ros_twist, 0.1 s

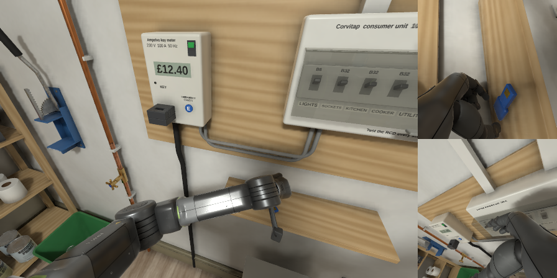R 367 -182 564, -3 93 -38, 99 -1 -10, 96, tips 15 -12 123, 21 106 124, 4 106 125, -13 107 122, -28 104 102. L 579 -4 30, 53 36 -77, -56 83 0, 28, tips 15 -17 124, 15 -77 125, 6 -43 74, -10 -40 66, -21 -39 60. Camera 96 29 532, 79 30 -53, 34 -94 -1

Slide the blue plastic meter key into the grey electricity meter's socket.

right_twist: {linear: {x: 0.000, y: 0.000, z: 0.000}, angular: {x: 0.00, y: 0.00, z: 0.00}}
right_gripper: {position: 0.096}
right_thumb: {thumb_x: 0.000, thumb_y: 0.000, thumb_z: 0.000}
right_index: {index_x: 0.000, index_y: 0.000, index_z: 0.000}
right_middle: {middle_x: 0.000, middle_y: 0.000, middle_z: 0.000}
right_ring: {ring_x: 0.000, ring_y: 0.000, ring_z: 0.000}
right_little: {little_x: 0.000, little_y: 0.000, little_z: 0.000}
left_twist: {linear: {x: 0.005, y: -0.006, z: -0.030}, angular: {x: 0.00, y: 0.00, z: 0.00}}
left_gripper: {position: 0.030}
left_thumb: {thumb_x: 0.000, thumb_y: 0.000, thumb_z: 0.000}
left_index: {index_x: 0.000, index_y: 0.000, index_z: 0.000}
left_middle: {middle_x: 0.000, middle_y: 0.000, middle_z: 0.000}
left_ring: {ring_x: 0.000, ring_y: 0.000, ring_z: 0.000}
left_little: {little_x: 0.000, little_y: 0.000, little_z: 0.000}
